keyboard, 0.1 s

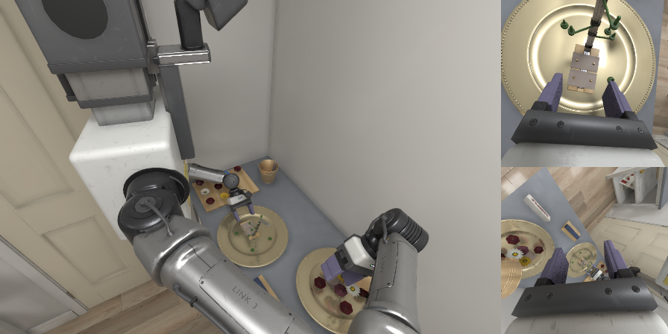R 206 566 265, -57 82 -11, -81 -58 -9, 60. L -30 916 707, 35 71 -61, -86 -1 -50, 67. Base. Camera 975, 0 66 75, 100 0 0

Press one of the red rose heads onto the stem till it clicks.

L> a2 r7 i1 q2 j1 x14
